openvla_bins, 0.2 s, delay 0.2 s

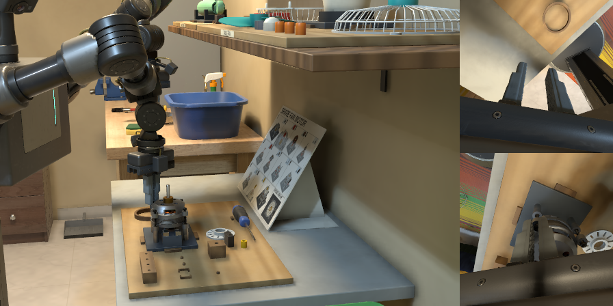R -192 113 1530, -1 98 22, 69 -15 71, 8. L -220 -104 1710, 1 98 22, -75 15 -64, 27. Base. Camera 558, -1 -97 -22

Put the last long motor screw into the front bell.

128 128 128 128 128 128 41 128 128 128 128 128 128 62 128 128 128
